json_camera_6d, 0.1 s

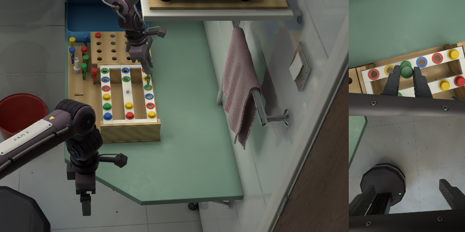R -226 195 1460, -9 65 76, 10 76 -64, 110. L -88 -167 1956, 24 68 69, -20 73 -65, 21. Base. Camera 2317, 9 -65 -76
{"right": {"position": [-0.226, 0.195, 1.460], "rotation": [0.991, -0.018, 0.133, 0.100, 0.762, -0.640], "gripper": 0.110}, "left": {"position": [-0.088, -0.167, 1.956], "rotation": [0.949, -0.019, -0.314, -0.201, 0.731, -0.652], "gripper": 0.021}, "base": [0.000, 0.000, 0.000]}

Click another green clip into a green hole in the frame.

{"right": {"position": [-0.226, 0.195, 1.460], "rotation": [0.991, -0.018, 0.133, 0.100, 0.762, -0.640], "gripper": 0.110}, "left": {"position": [-0.092, -0.145, 1.984], "rotation": [0.948, -0.018, -0.317, -0.202, 0.737, -0.646], "gripper": 0.000}, "base": [0.000, 0.000, 0.000]}
